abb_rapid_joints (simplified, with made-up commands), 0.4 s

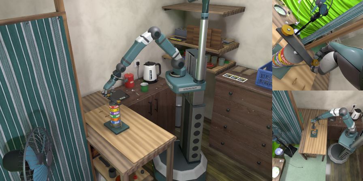R joints -12 31 104 6 -24, 653 124 278, 13 -22 -97, 86 51 0, 25, tips 15 25 124, 24 65 126, 6 66 126. Torso joints 792. Base. Camera 659 1692 1116, -13 -88 -46, -98 17 -5
MoveAbsJ [-11.8,31.2,103.6,5.7,-23.8], v10, fine, tool0;
g_MoveTo 25.5;
Set_thumb [15.0,24.9,124.1];
Set_index [24.3,65.1,125.7];
Set_middle [5.9,65.7,125.8];
Set_torso [791.7];
Set_base [0.0,0.0,0.0];

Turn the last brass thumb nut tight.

MoveAbsJ [-11.8,31.1,103.7,5.6,-23.8], v10, fine, tool0;
g_MoveTo 5.9;
Set_thumb [17.5,52.8,115.2];
Set_index [22.0,49.2,120.6];
Set_middle [5.4,50.3,119.3];
